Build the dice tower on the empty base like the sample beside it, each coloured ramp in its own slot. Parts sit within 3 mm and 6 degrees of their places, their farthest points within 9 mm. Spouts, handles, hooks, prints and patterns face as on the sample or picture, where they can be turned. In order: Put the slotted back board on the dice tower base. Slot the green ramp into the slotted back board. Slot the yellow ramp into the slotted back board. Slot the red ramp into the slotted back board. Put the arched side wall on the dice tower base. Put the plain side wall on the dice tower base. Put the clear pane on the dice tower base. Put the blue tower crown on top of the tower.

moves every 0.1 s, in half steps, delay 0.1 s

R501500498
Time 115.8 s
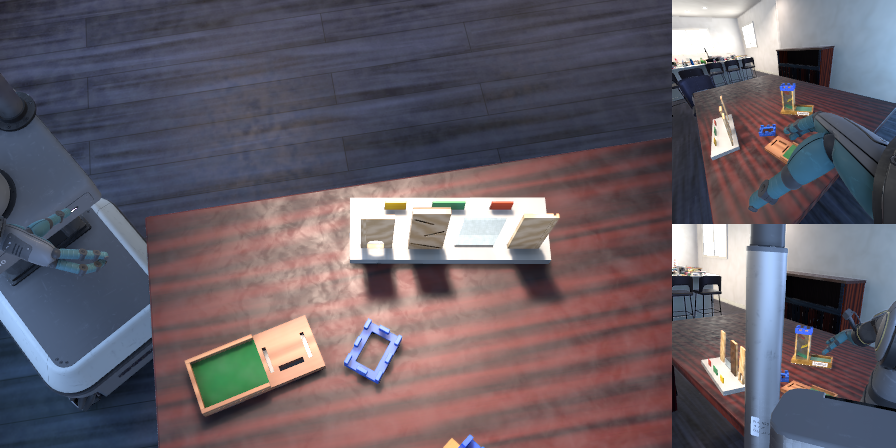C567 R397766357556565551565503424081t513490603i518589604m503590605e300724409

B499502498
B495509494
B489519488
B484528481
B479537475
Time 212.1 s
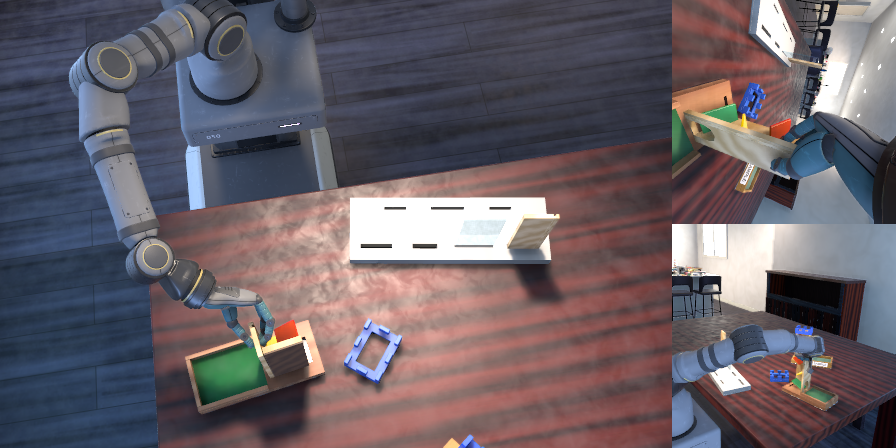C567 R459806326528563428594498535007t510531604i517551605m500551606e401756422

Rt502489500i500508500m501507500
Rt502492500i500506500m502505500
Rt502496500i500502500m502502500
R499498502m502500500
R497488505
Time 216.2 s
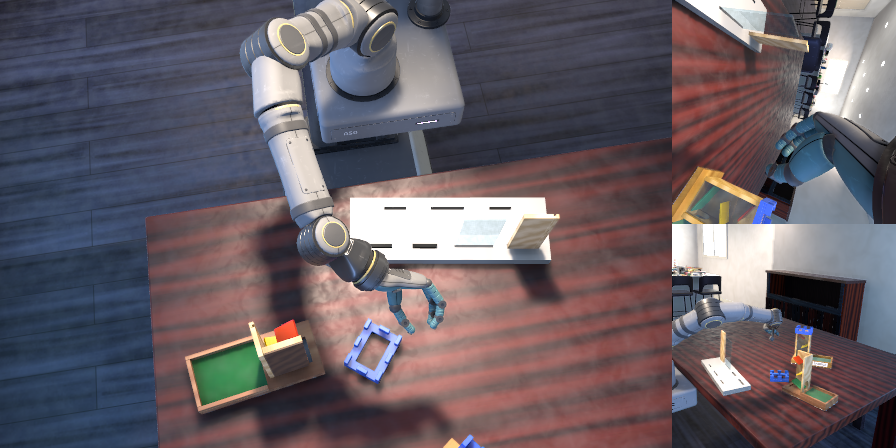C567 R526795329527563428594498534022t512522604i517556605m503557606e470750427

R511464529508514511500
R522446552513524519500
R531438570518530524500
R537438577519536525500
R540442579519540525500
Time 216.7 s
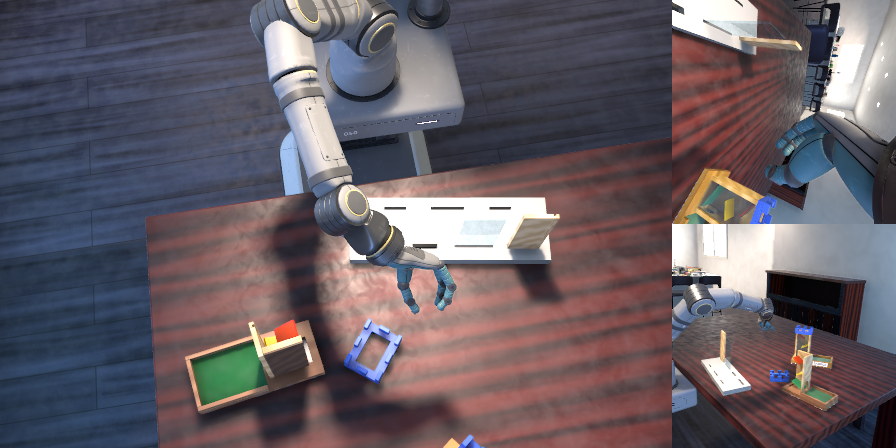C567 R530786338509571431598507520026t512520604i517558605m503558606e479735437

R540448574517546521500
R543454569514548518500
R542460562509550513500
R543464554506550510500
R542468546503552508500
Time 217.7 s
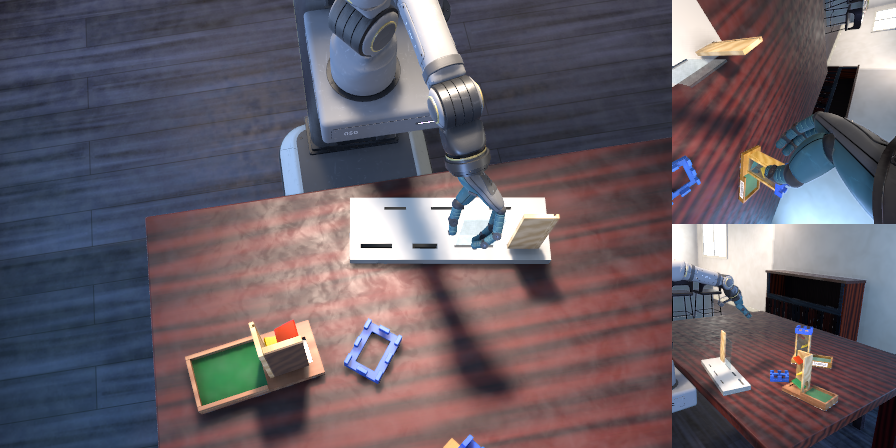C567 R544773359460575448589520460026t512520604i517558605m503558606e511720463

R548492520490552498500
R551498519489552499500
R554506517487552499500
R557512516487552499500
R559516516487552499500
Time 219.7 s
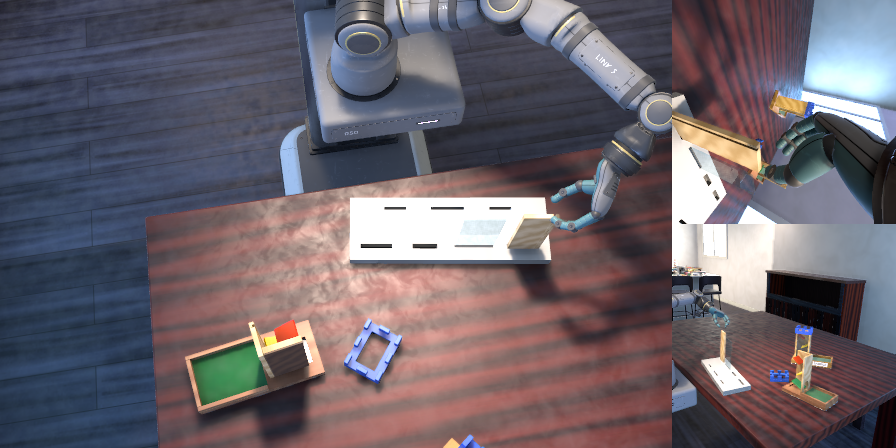C567 R586795377423564505498505400026t512520604i517558605m503558606e567764458

hold
hold
R489514499
R483530499
R478542501
R478544501
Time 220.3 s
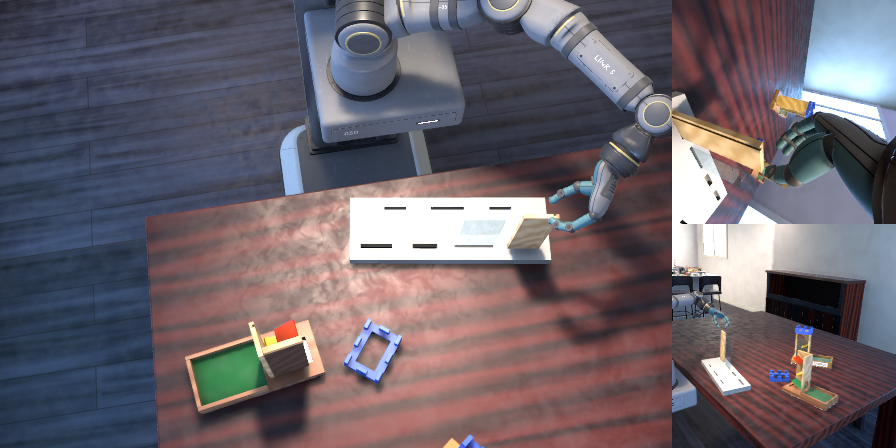C567 R584798377423564505498505400026t512520604i517558605m503558606e567764460

R479540501
R481534502
R487522500
hold
hold
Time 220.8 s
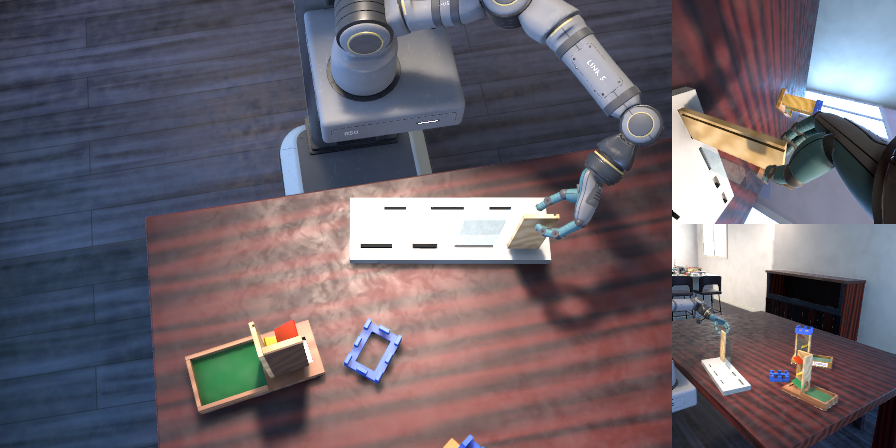C567 R581804377423564505498505400026t512520604i517558605m503558606e568765463

Rt501504500i500498500m500496500
Rt501506500i500495500m500494500
Rm500494500
Rt500505500i500495500m500494500
Rt500504500i500495500m500494500
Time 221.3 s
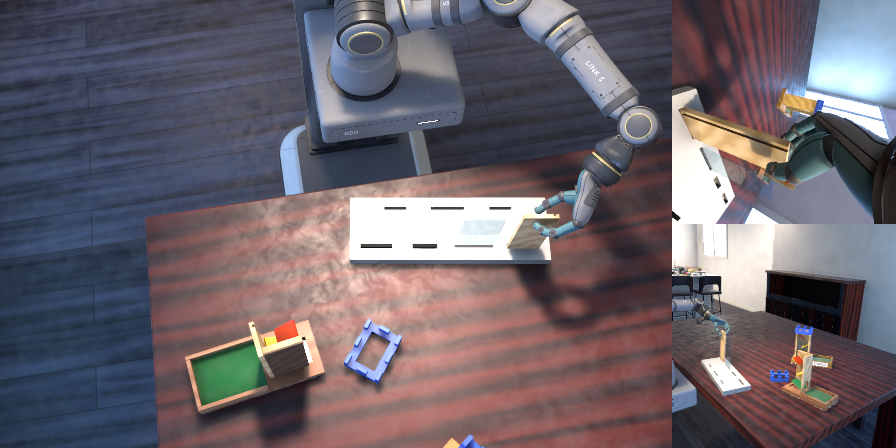C567 R581805377423564505498505400017t513525605i517555605m503553606e568765463

Rt500504500i500495500m500494499
Rt500504500i500495500m500494499
Rt500505500i500495500m500494500
Rt499500500i500495500m501500500
Ri500494500
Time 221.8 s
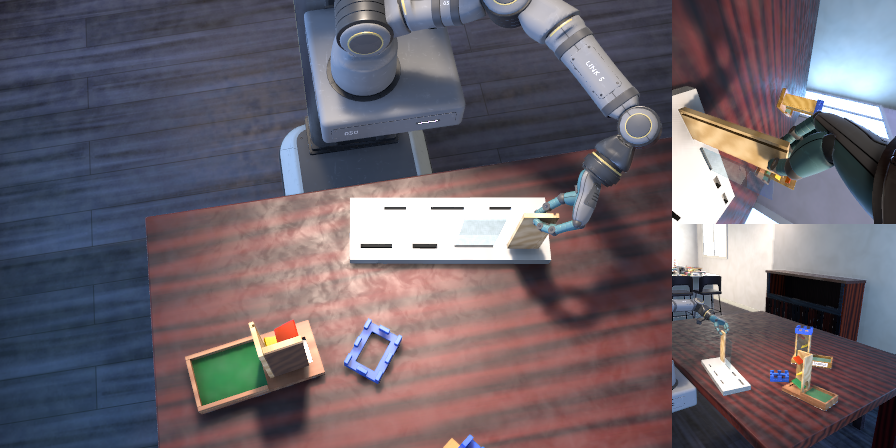C567 R581805377423564505498505400006t513528605i517547606m503546606e568765463

Rt500507498i500498499m501496498
Rt501513496i500496497m500494498
Rt502517495i500493496m500494498
hold
R498496499t502515495
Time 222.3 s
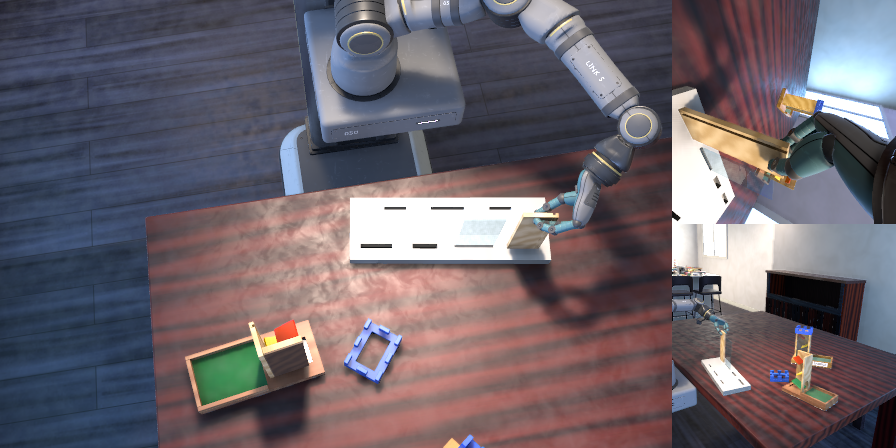C567 R581805377423564505498505400003t513530605i518546605m503546606e568765463

R498484499i499492497m500494497
R499468497
R499458497
R497456496
R497468496
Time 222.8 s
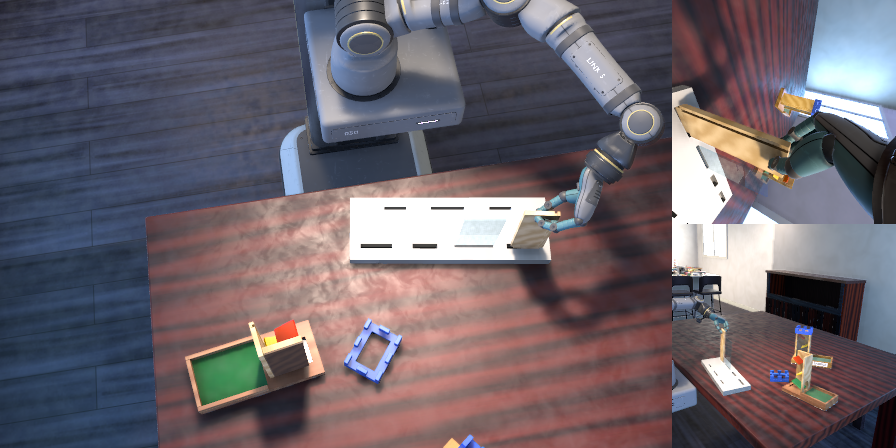C567 R581800377423564505498505400003t513530605i518546606m503546606e567763463

R498480499500502500500
hold
R498496499
hold
hold
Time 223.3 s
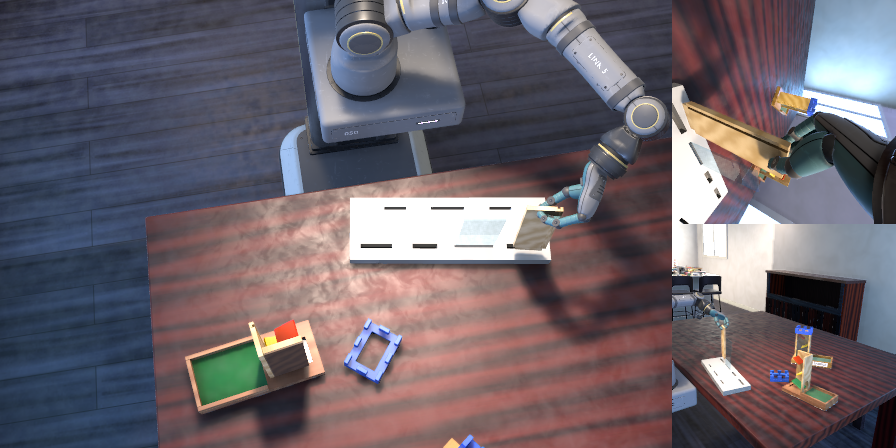C567 R581797377423564505498505400003t513530605i518546606m503545606e567763462

hold
Re503510504
hold
R498498499500498500500e506514507
R497496496500496500500e502508510
R494488493500490500500t500513495i499491496e501502516
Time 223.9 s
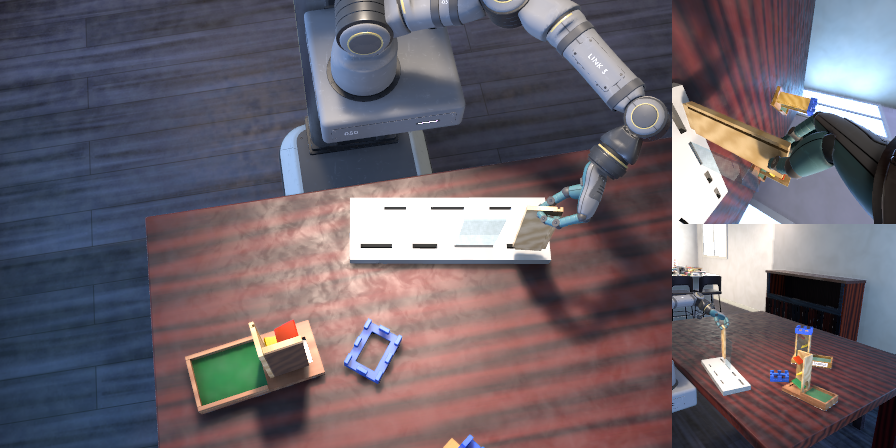C567 R581797377423564505498505400003t513530605i518546606m503545606e567764463

R489480486500482500500e497486521
R480466477501472498500
R469456468503464499500
R458452463504458500500
R449452458504454502500e471442537
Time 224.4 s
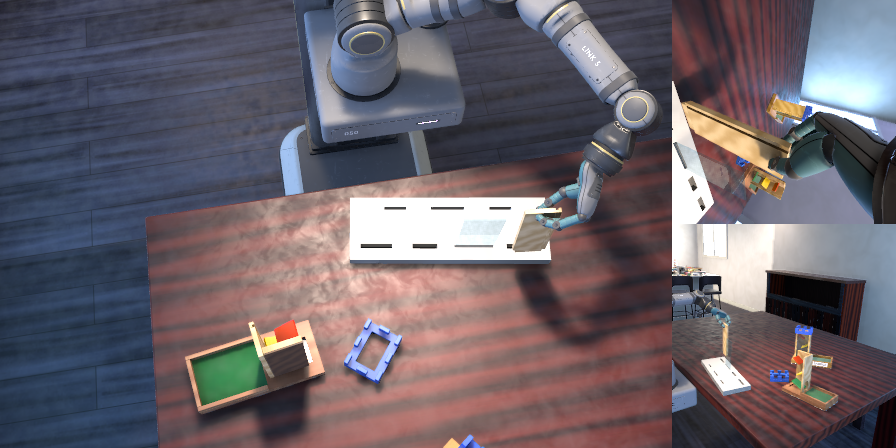C567 R578792373424564494513506401003t513530605i517546605m503545605e565758468

R438458458504450502500e466438535
R432464457504450502500e457430531
R427470459504448502500e445422523
R421476461504450502500
R419482462502448501500
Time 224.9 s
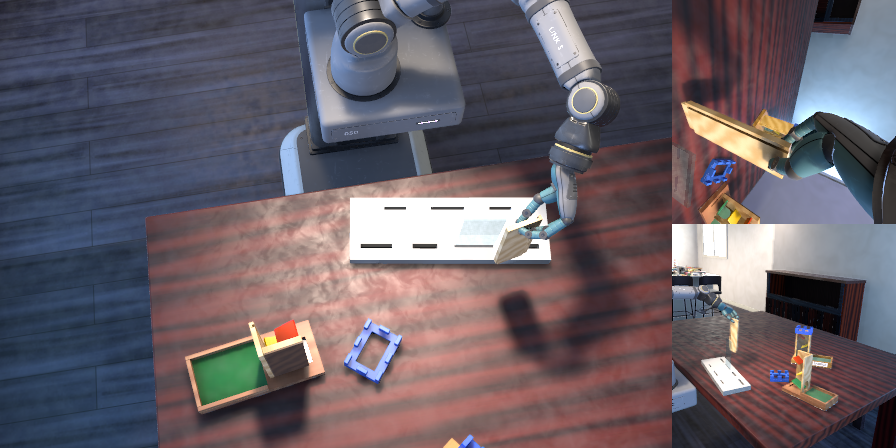C567 R566784364429564471545509411003t513530605i517546605m503545605e557744473

R414486462502450501500
R411492463502450501500
R408496466504450502500
R405502467504448502500
R403504466504448502500
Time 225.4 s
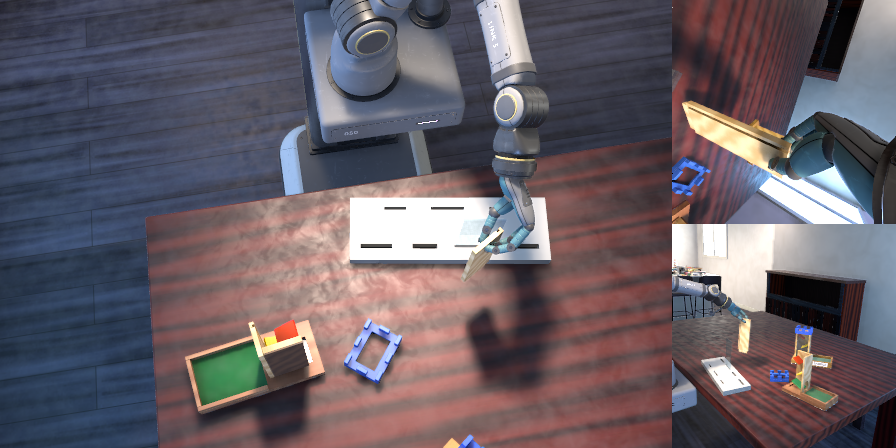C567 R550782357442564450572511431003t513530605i517546605m503545605e536727469

R407510467502452501500
R414504471500458500500
R422508474500462500500
R419510475503462499500e342504455
R411518474503458499500e323528450
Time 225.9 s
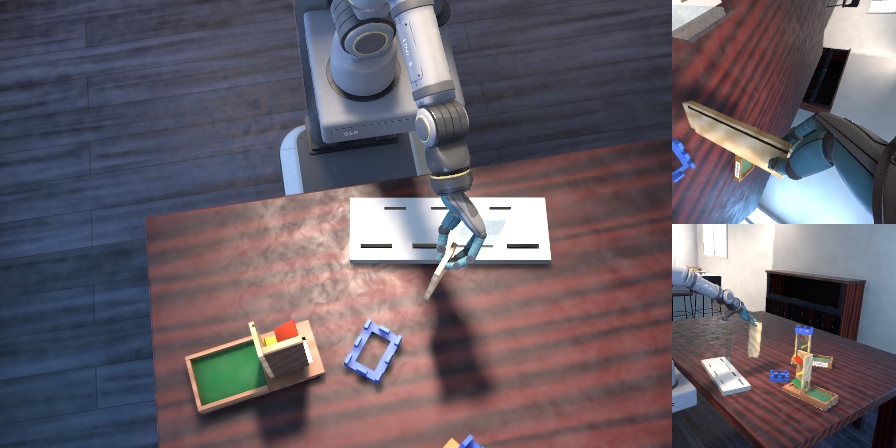C567 R534783351459564435589512456003t513530605i517546605m503545605e504720460

R397522469503454499500
R390522466500450500500
R386524466498450499500
R384526465496450498500
R382530464497450496500
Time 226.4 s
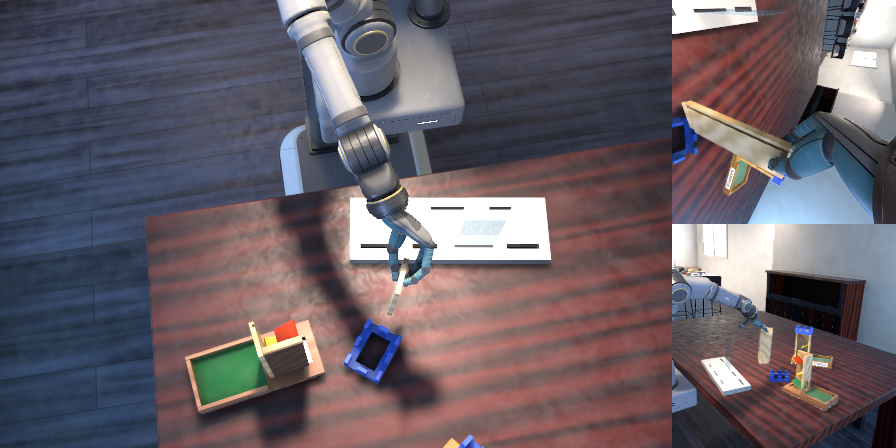C567 R517787345479565427598513483003t513530605i517546605m503545605e474731452

R380532464497450496500
R383536463497452496500
R386536464495454496500t500513496m501493497
R396534467495458496500
R410532471495464496500
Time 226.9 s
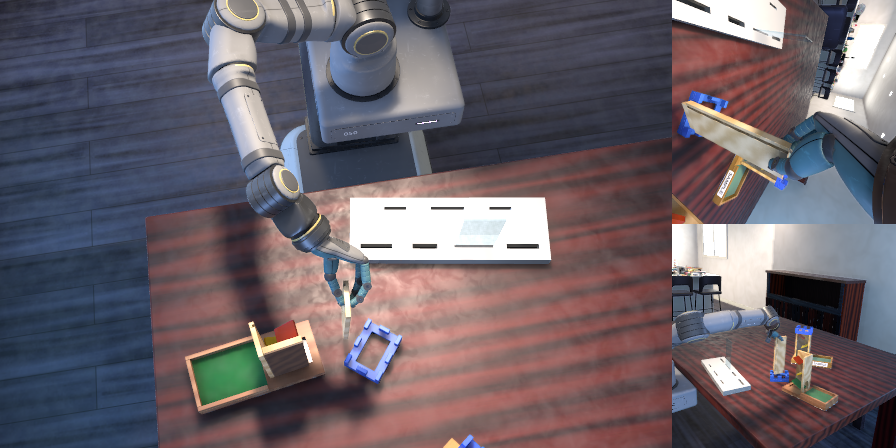C567 R493793337508564423598510518003t513529605i517546605m503545605e451762443

R430528476497470496500
R447524482497478496500
R464518487499484497500
R477512492
R486506496500496500500
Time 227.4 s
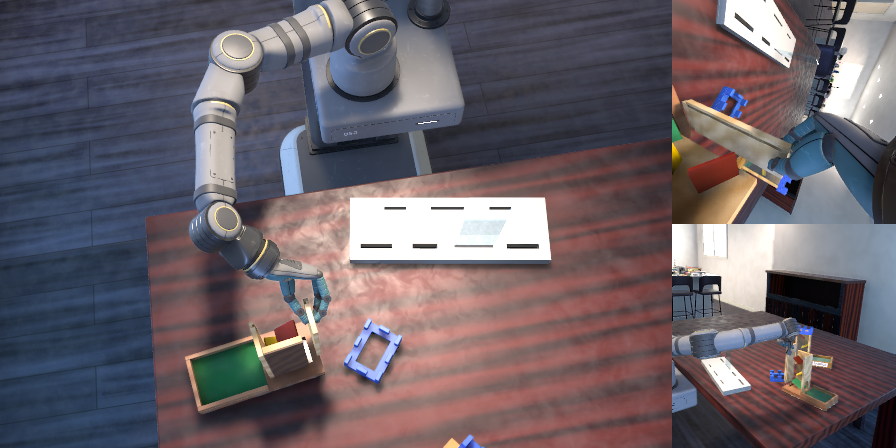C567 R481798333523562425593508535003t513529605i517546605m504545605e452771435

hold
hold
hold
hold
R499500497499500502500
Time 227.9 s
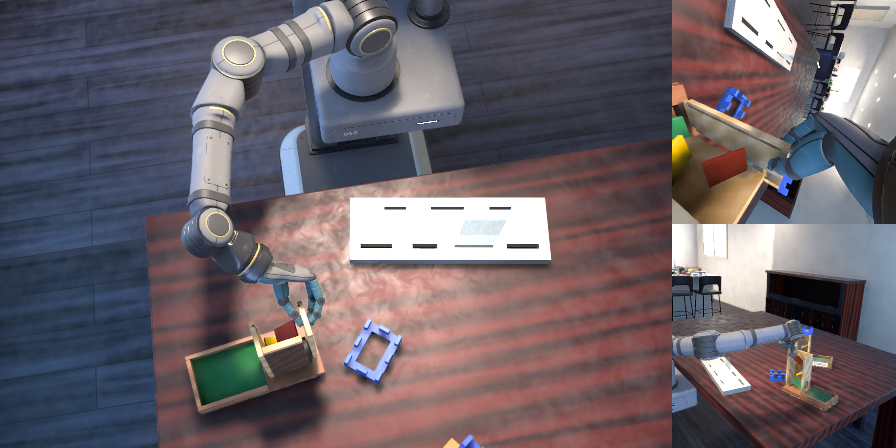C567 R480799333524562425593508536003t513529605i517546605m504545605e452771434

hold
R497502496497500501500
R497500496497502501500
R497500496497502501500
R497500496496502503500
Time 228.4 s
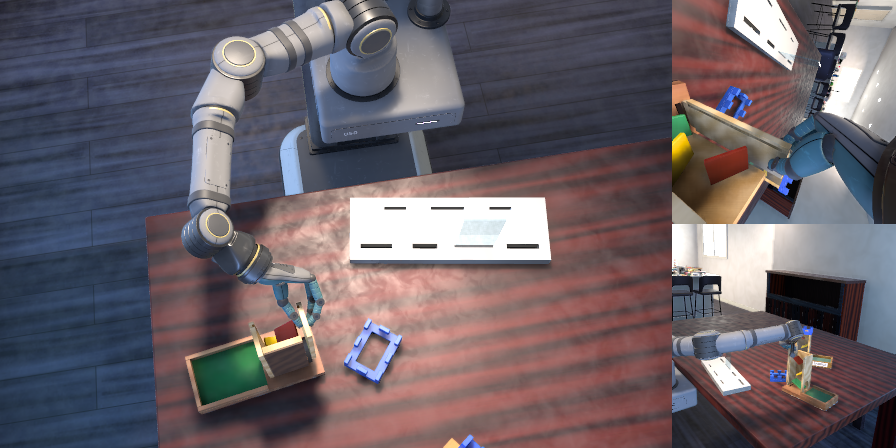C567 R480799332523561424593509536003t513529605i517546605m504545605e452771434

Ri500493497m500494497
R496502498
R496500498497500501500
R498500499
hold
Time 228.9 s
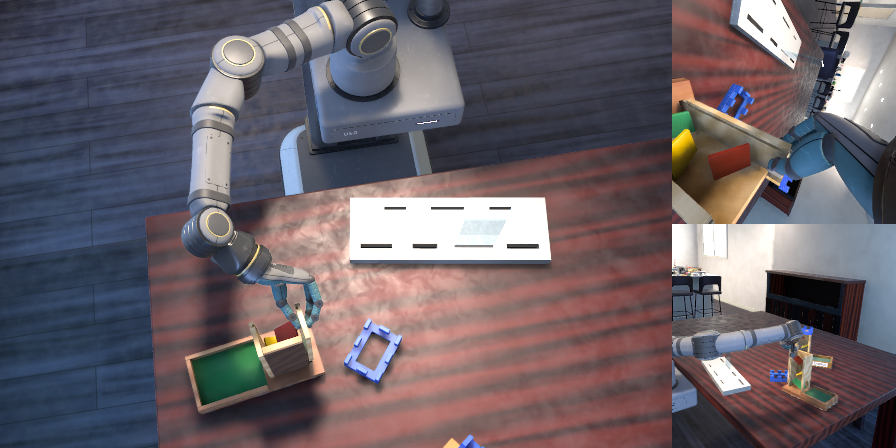C567 R479799332522560423593511535003t513529605i518546605m503545605e451771435

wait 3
R503500499
hold
hold
R503500499
R501502498
R502502496
R502504496
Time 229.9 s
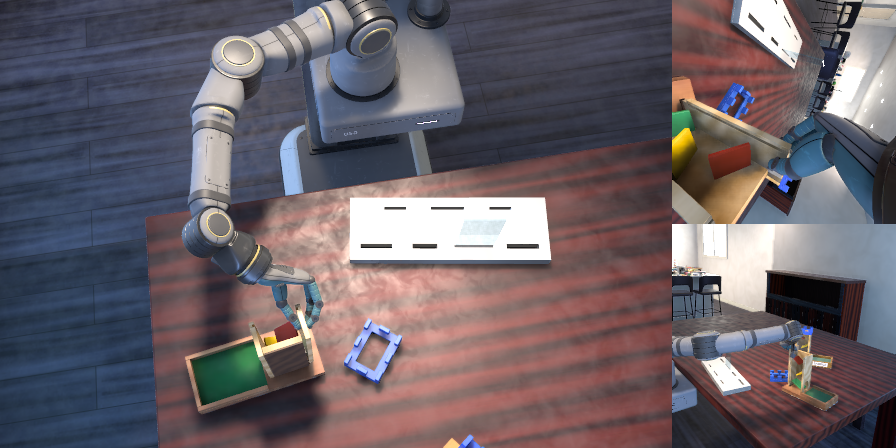C567 R479799332522559423593511535003t513529605i518546605m503545605e452772435

R501504498
R500506500
R500508500
R500510500
hold
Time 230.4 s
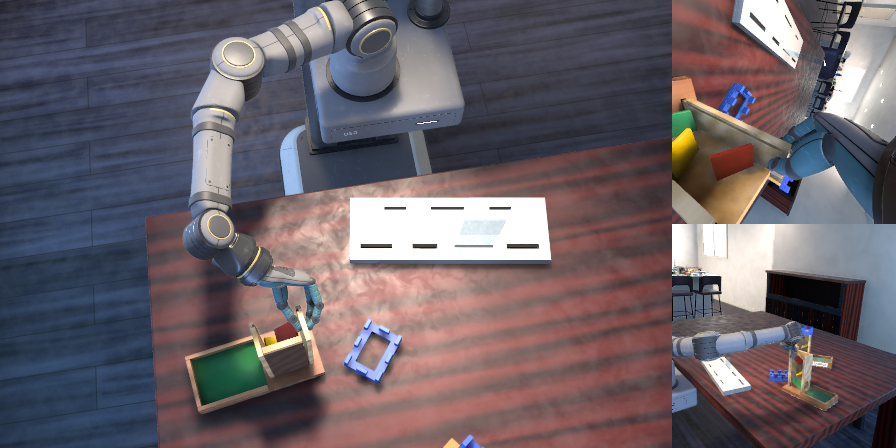C567 R480800331522559423593511535003t513529605i518546605m503545605e452772434

hold
hold
hold
Rt502524490i499486494m501490495
Rt505536479i498478488m501486491
R498508499499502497500t506541474i497474485m501484490
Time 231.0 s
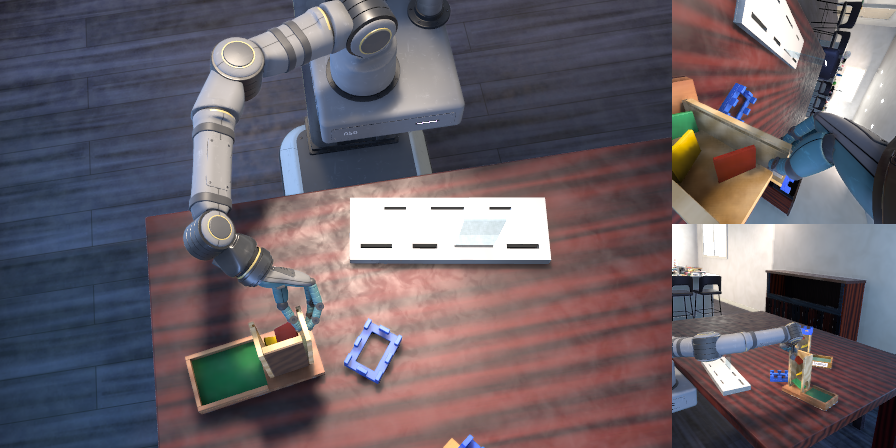C567 R480801332522559423593511535003t513529605i521545605m504544605e451772435

R494516499500502496500i495475484
R491522500
R491526500500502496500i499475485
R494528499
R498528499
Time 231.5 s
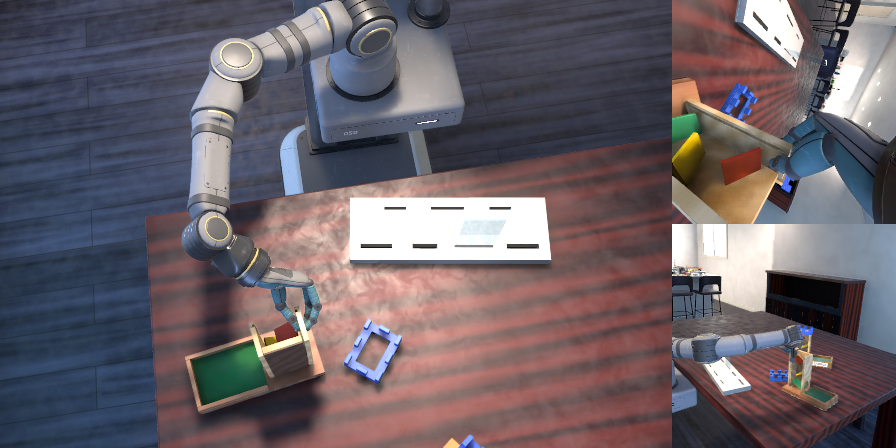C567 R478803332523558422594509534002t512530604i517545605m504544605e450775435

hold
hold
R499516497t508540474i499475485m501486492
hold
hold
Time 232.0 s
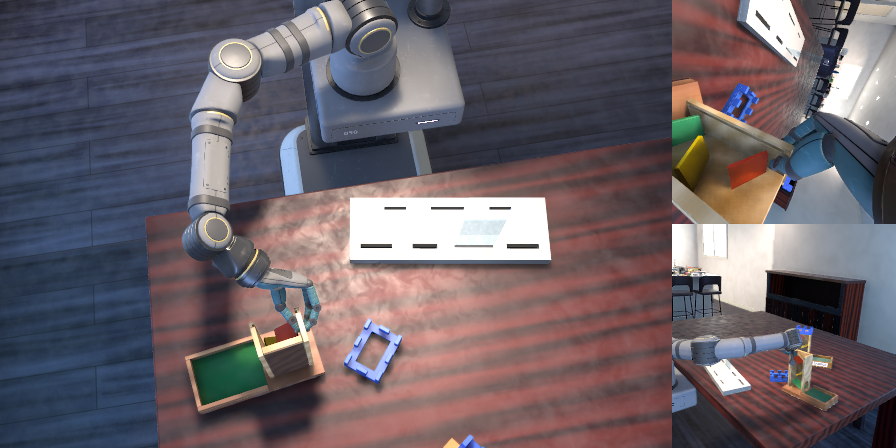C567 R478805332523558422594508534002t511530604i517545605m503544605e450775436

hold
R497516496
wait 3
R499508497t506532483i499480489m502489494
R501504498t502512496i500493497m501496498
R501502498t500499500i500501500m500501500
Rt500499500i500501500
Rt500499500i500502500m500502500
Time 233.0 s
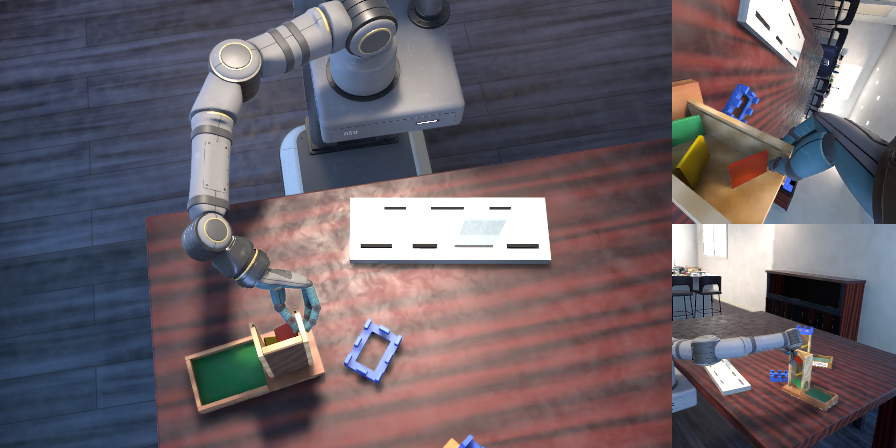C567 R478805332523558422594508534004t511528605i517546605m502545605e450775436

Rt501499500i500502500m500502500
Rt501496500i500506500m500507500
Rt502493499i500509500m500510500
Rt501495500i500507500m501508500
Rt501498500
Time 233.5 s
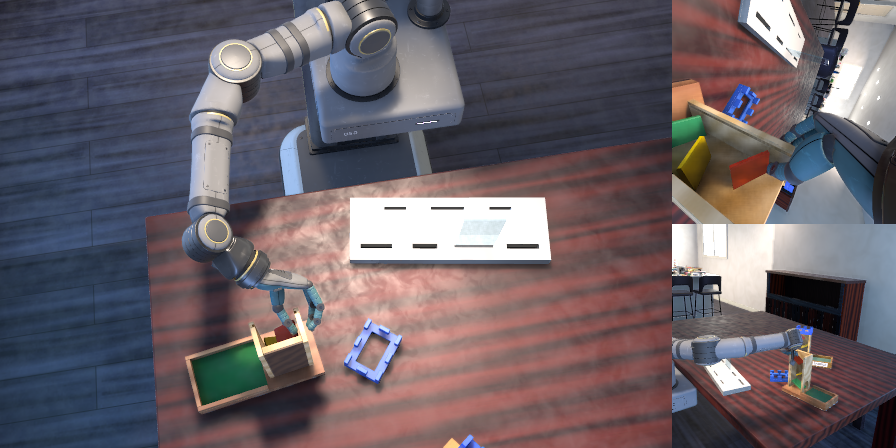C567 R478805332523558422594508534018t512523604i517554605m502554605e450775435

R501496503
R498482508
R497464516501502498500
R503450521503512499500
R513444519505524498500
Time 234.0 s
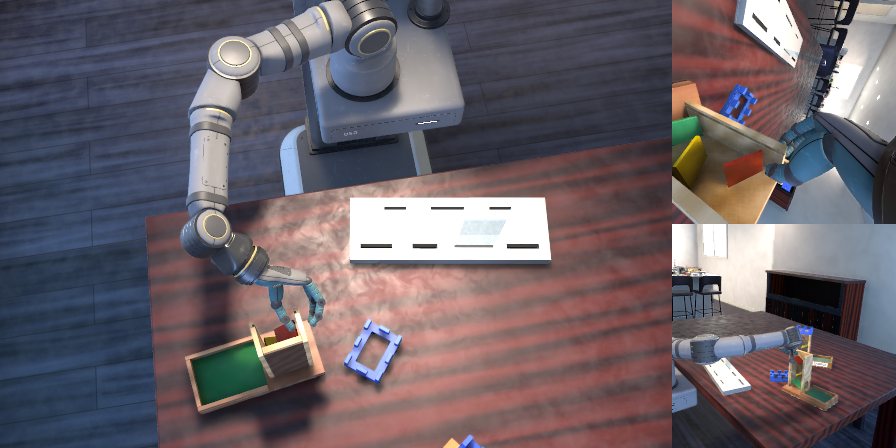C567 R478802333523559422594508533021t512522605i517556605m503556605e450774436

R526450515510536498500
R539458507512542497500
R547466504513546495500
R552470502515548496500
R556474502514550498500
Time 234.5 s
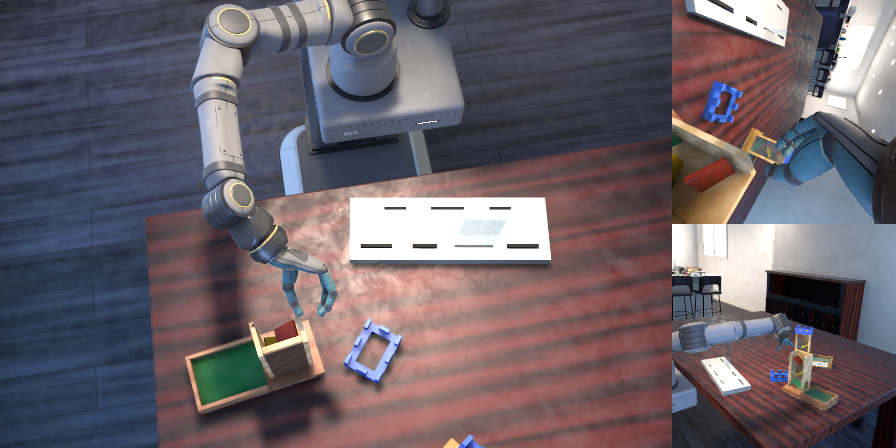C567 R484793335502564424600505506021t512522605i517556605m503556605e450760445

R560476504514550498500
R561480507513552500500
R562482509513552500500
R567484514514550502500
R570486515514550502500
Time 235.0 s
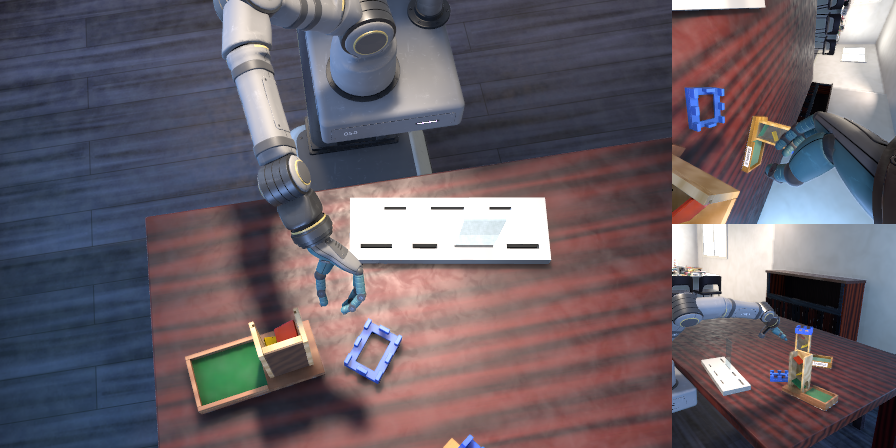C567 R494789337479571433597505476021t512522605i517556605m503556605e460744448

R574490521514550504500
R577492525512552503500
R580496533512552503500
R583496539509552504500
R587496545507552503500
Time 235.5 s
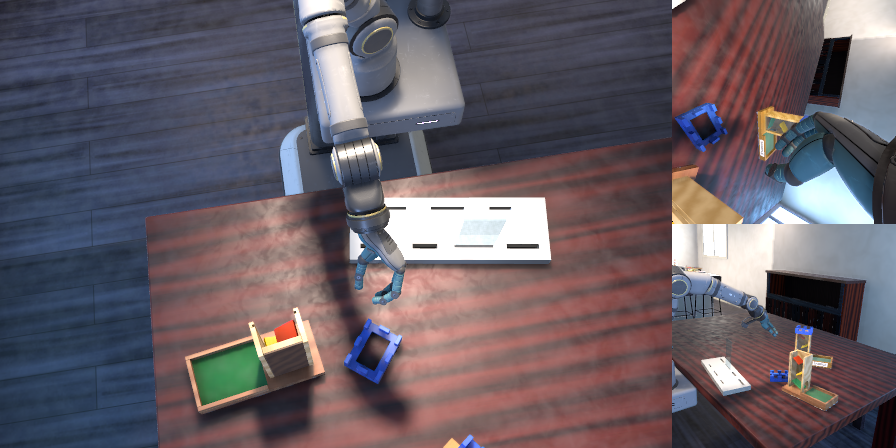C567 R509789343455576453581512443021t512522605i517556605m503556605e494723451

R591498551505552504500
R594504558503554504500
R598510564501554503500
R601514567496554503500
R605516569495554502500
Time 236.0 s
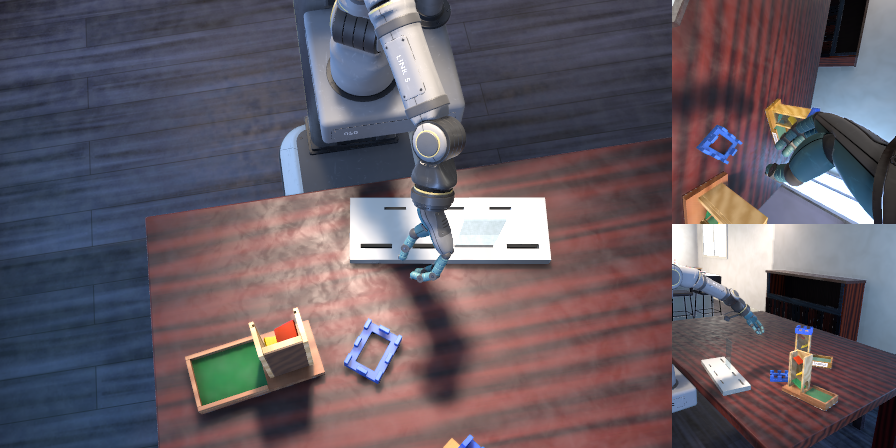C567 R527790355440575473556516419021t512522605i517556605m503556605e507722453

R604520571493554501500
R604524571492554498500
R602526570490552498500
R597526566488552497500e543534427
R588524557488550497500
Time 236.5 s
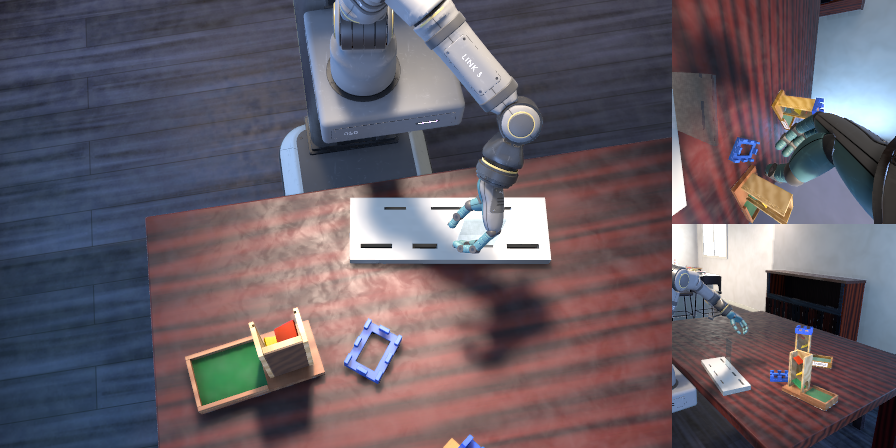C567 R545794368434575490528512405021t512522605i517556605m503556605e511724446

R576522549489546495500
R558518536491538496500
R541514526493532497500
R524510516
hold
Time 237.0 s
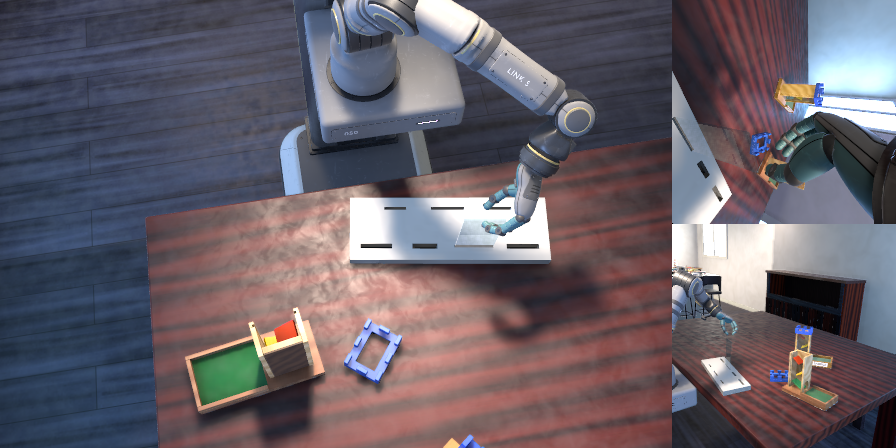C567 R559798377435576504500505400021t512522605i517556605m503556605e521732435

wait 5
R496498498
hold
hold
hold
R491516500501502498500
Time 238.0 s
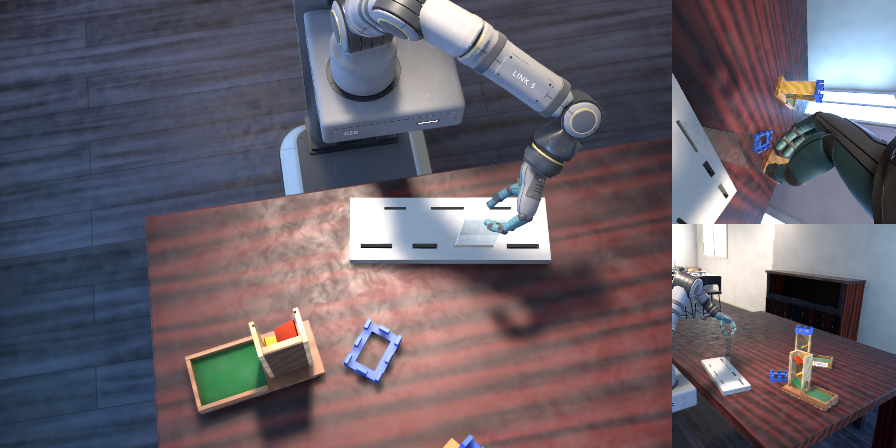C567 R559798377435576505498505400021t512522605i517556605m503556605e522732434

R485530499
R479542501
R479544501
R484540501
R486534502
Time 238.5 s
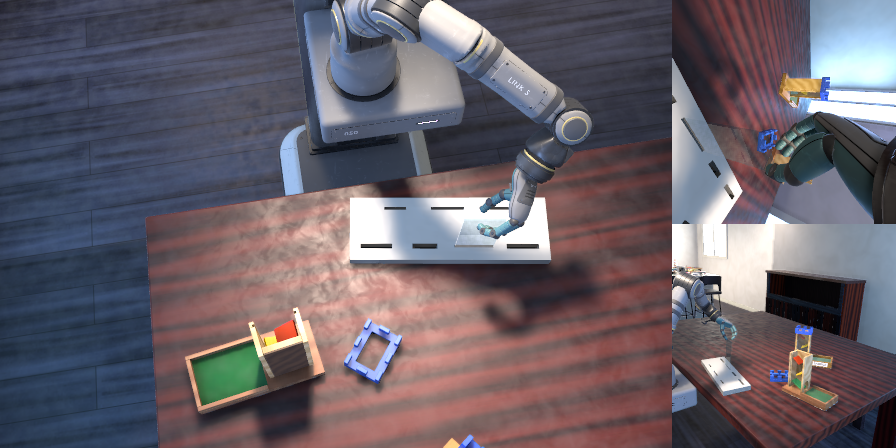C567 R557804378436577505498505400021t512522605i517556605m503556605e522732434

R490522502
R493512501
hold
Rt500503500i500498500m501497500
Rt500506500i500496500m501495500
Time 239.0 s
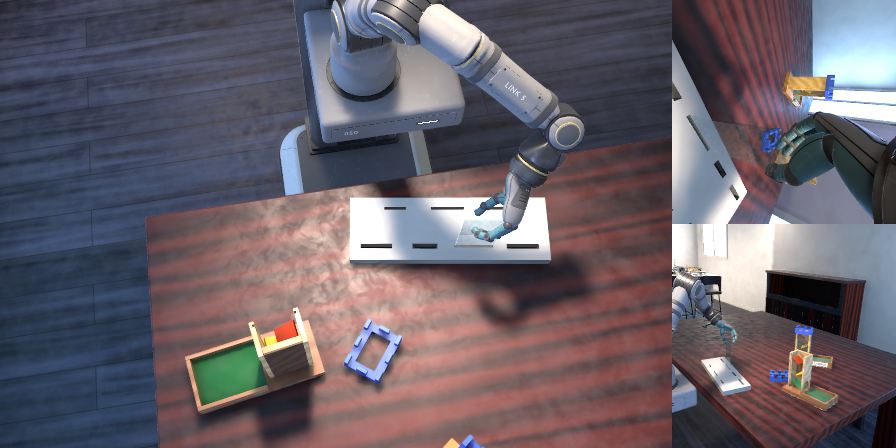C567 R555808378436577505498505400021t512522605i517556605m503556605e521733433

Rm500495500
Rt500505500i500496500m500495500
Rt500505500i500496500m500495500
Rt500505500i500496500m500495500
Rt500505500i500495500m500494500
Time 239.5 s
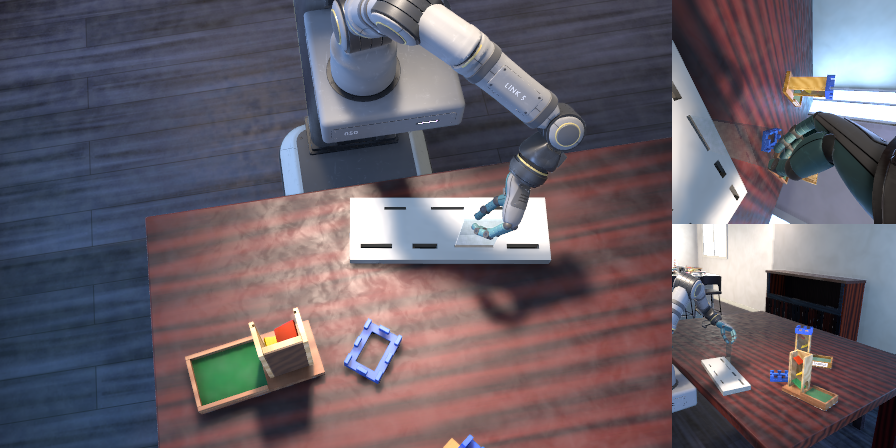C567 R555808378436577505498505400005t512530605i517549605m504548606e521733433

Rt500505500i500495500m500494500
R498496499t500501500i500495500m500499500
R499484497i500495500m500500499
R499470497t501507498i500498499m500497498
R499458497t501511496i500496498m500495498
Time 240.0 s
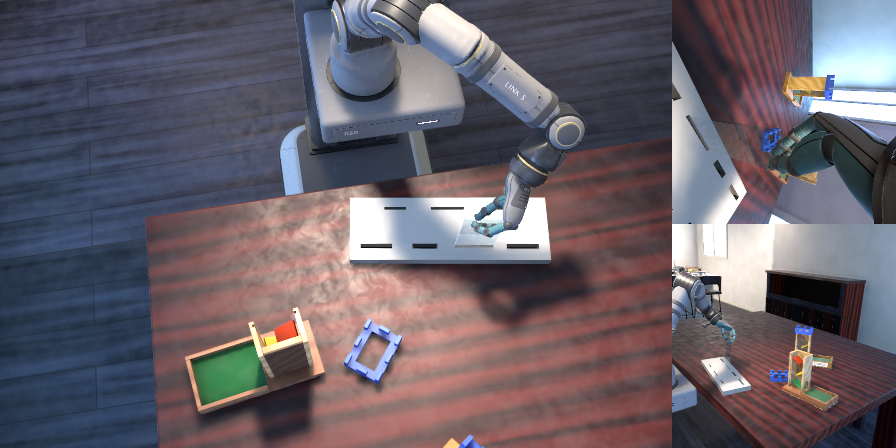C567 R555807378436577505498505400001t513531605i517545606m503545606e521732433

R499456497t501514495i500494496m500494498
R499466497
hold
hold
hold
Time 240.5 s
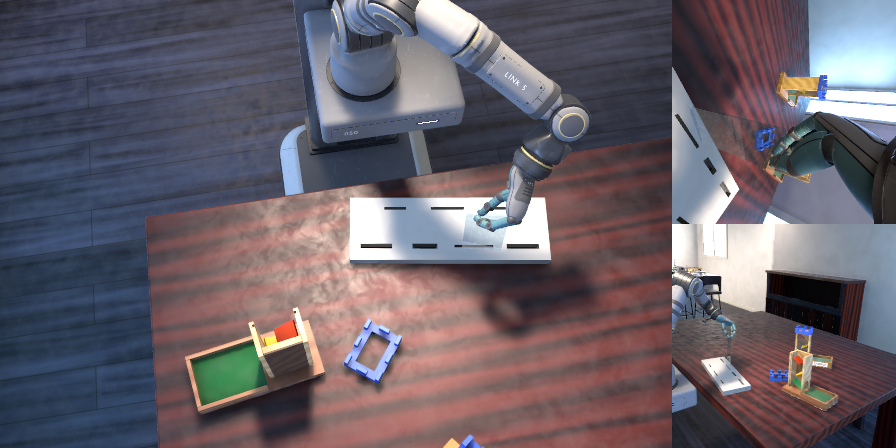C567 R556801377436577505498505400000t513533605i518545605m503544606e520731435

hold
R493496497
R487494494499498502500t500510497
R473486487498494504500i499494498m501496498
R457480480499492506500
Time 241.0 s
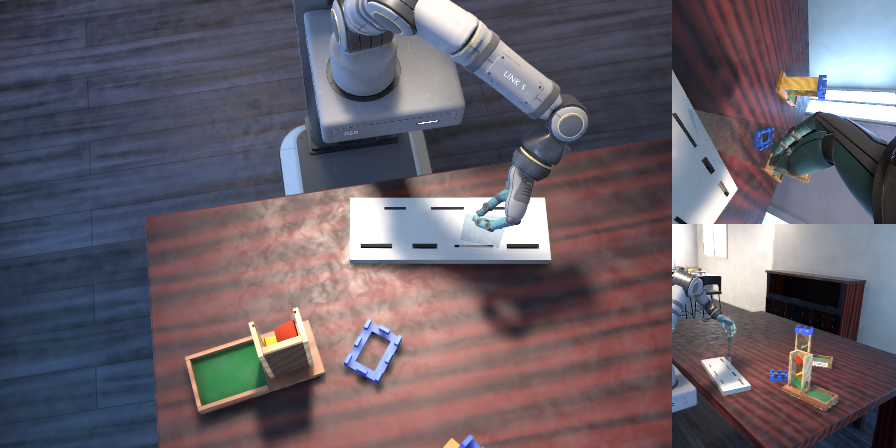C567 R555800377436576505498505400000t513533605i518545605m503544606e520731436

R434468471498488508500
R415458464498486508500t500509497
R396446462497482505500
R385436462496480503500
R378430463497478501500
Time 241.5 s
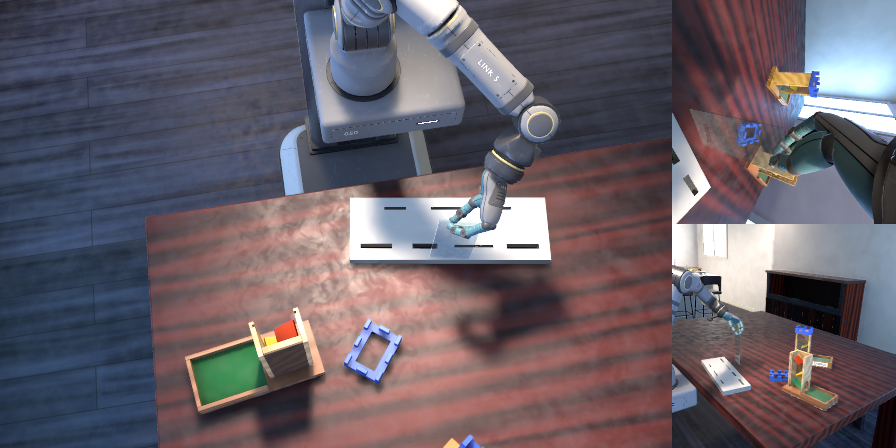C567 R538792370432573497508504400000t513533605i518546605m504544606e513724446

R376426464498478499500
R375424465499478497500
R375422465498478495500
R376420464499480493500
R376420459500480491500
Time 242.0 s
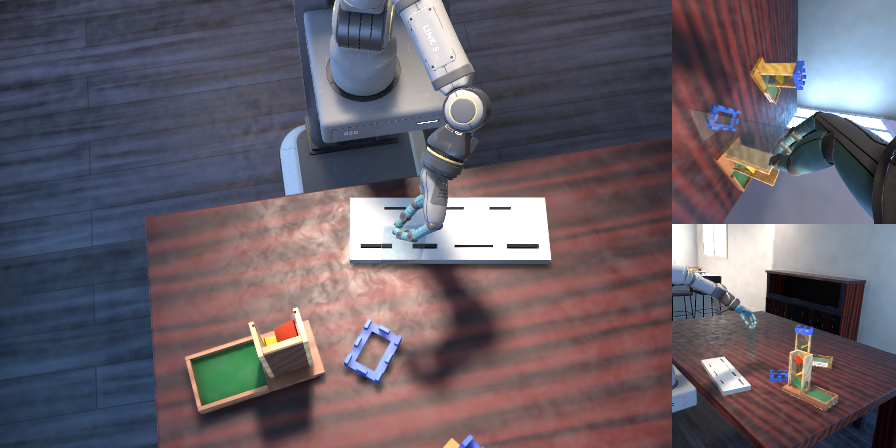C567 R517779364435575488521503402000t513533605i518546605m504544606e510720462

R377422456500482491500
R377424451500482491500
R377428447500484491500
R376434439500484491500
R379442432502486492500
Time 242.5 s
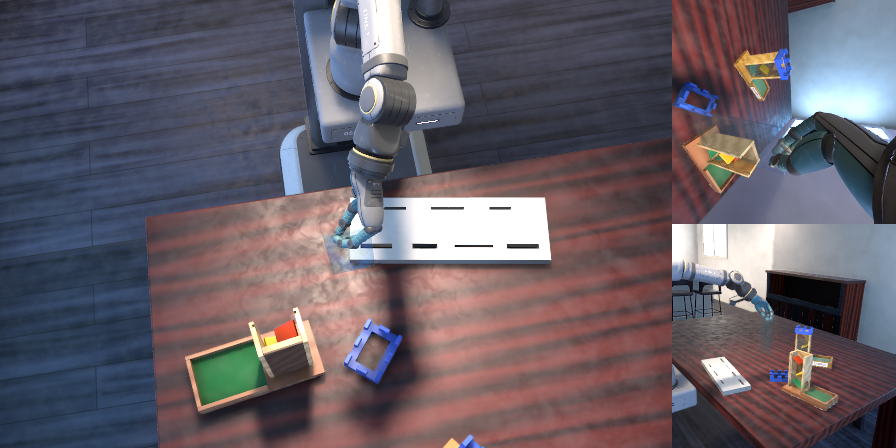C567 R491764354442580481534501406000t513533605i518546605m504544606e507720464

R383450425501488494500
R393462423502492496500
R403474424501494498500
R419488429t499509497i500494498
R435498436499498502500
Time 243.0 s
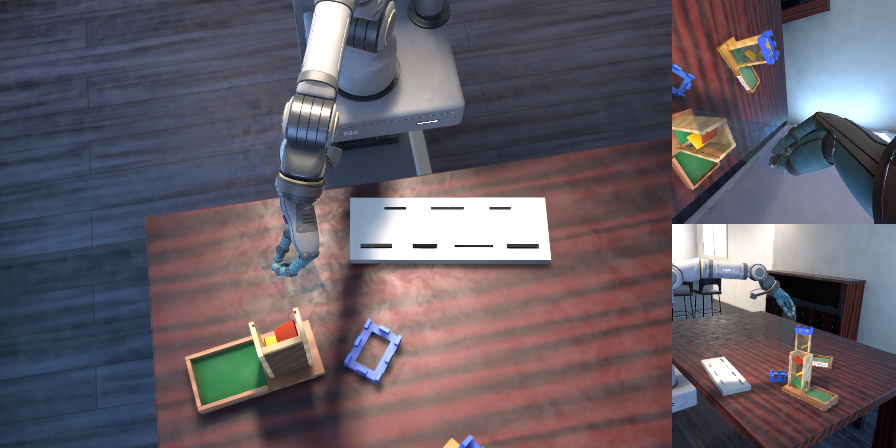C567 R471757339446582479539502408000t513533605i518546605m504544606e499723449

R453508449499498502500
R469514463
R480514477499498502500
R488512488
hold
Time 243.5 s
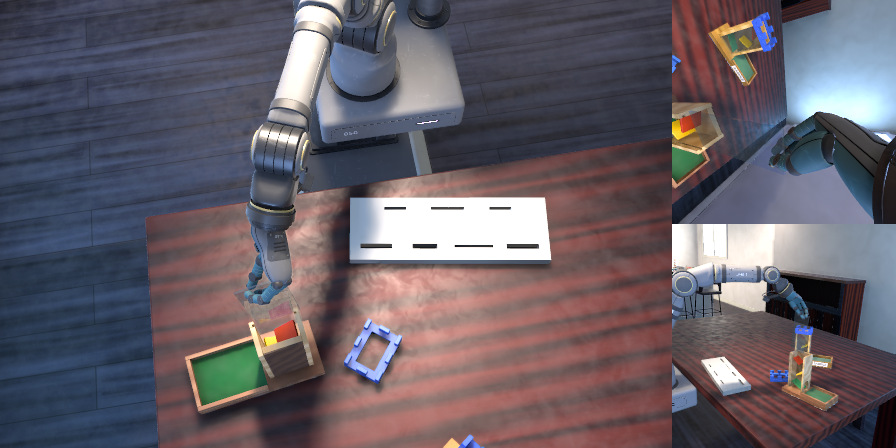C567 R464758332446581478540502408000t513533605i518546605m504544606e496727441

hold
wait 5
R502500501
hold
hold
hold
